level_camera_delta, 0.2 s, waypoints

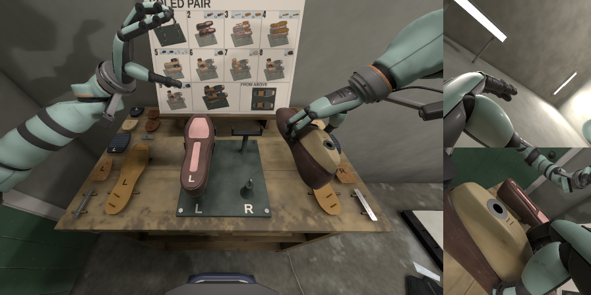R 190 240 231, -6 100 0, -100 -6 1, 47, tips 13 10 105, 18 68 105, 3 72 105. L -82 88 273, 100 5 -1, -5 100 0, 81, tips 13 10 103, 18 -89 104, 4 -90 105. Base. Head 0 33. Camera 416, 0 77 64, 100 0 0

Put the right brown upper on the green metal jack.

R477450516500500532485t503537488i498473493m500487498 L507498500500499495500i500500500m499500500 B500500500 E499499
